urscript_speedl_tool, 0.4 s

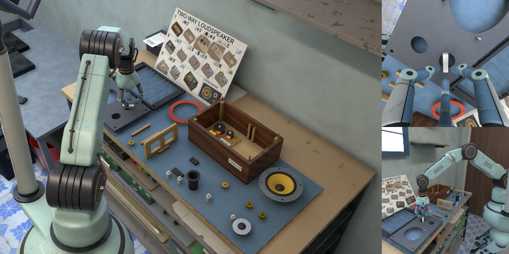R -242 1044 1231, -1 100 0, 59 0 81, 26, tips 0 -22 146, 17 10 146, -18 10 145. Base. Camera 1115, 0 70 72, 100 0 0

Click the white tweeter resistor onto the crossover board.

speedl(in_tool([0.000, 0.000, 0.005, 0.00, 0.00, 0.00]), a=5)
rq_move(201)
set_thumb([0.000, 0.000, 0.000])
set_index([0.000, 0.000, 0.000])
set_middle([0.000, 0.000, 0.000])
set_base([0.000, 0.000, 0.000])
